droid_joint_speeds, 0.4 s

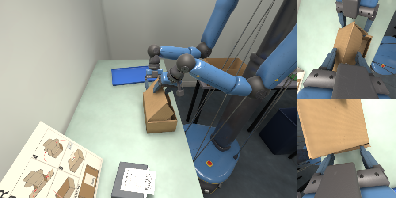R joints 3 5 95 26 -96 -76, 484 -137 94, 8 43 -90, 98 -22 -2, 80. L joints -24 6 106 16 -87 -69, 486 -36 166, 25 -42 -87, -95 4 -30, 60. Torso joints 757. Base. Camera 732 532 635, -23 -72 -65, -96 28 2

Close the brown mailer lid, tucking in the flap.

[-0.01, 0.00, 0.01, 0.00, 0.00, 0.01, 0.14, -0.19, -0.51, 0.20, -0.34, 0.93, 0.18, 0.38, 0.000, 0.000, 0.000, 0.000]
